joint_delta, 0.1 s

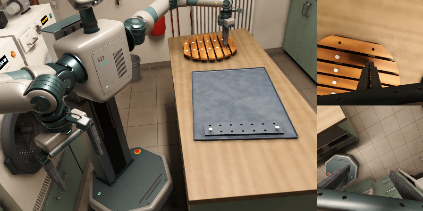R joints -5 113 17 124 -65 87 -143, 402 -450 243, 0 0 -100, 0 -100 0, 128. L joints 72 103 -79 84 -85 84 33, 320 805 69, 0 0 -100, 79 -62 0, 3. Torso joints 671. Base. Camera 901 -672 791, -51 62 -60, 82 56 -12

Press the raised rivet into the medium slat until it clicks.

L499499499499500500500504 B500500500
